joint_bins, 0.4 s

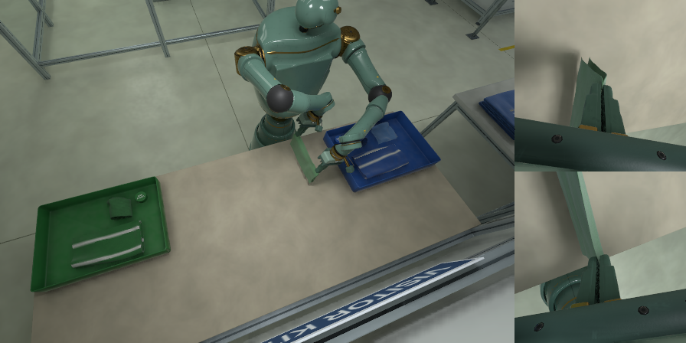R joints 113 2 -117 115 131 -96 135, 317 -57 158, 0 -37 -93, 0 -93 37, 2. L joints 86 9 -87 70 114 -82 82, 533 -54 158, 0 -38 -93, 0 -93 38, 2. Torso joints 342. Base. Camera 888 -524 1094, -42 19 -89, 34 94 4

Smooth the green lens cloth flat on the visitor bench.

128 128 128 128 128 128 128 7 128 128 128 128 128 128 128 0 128 128 128 128
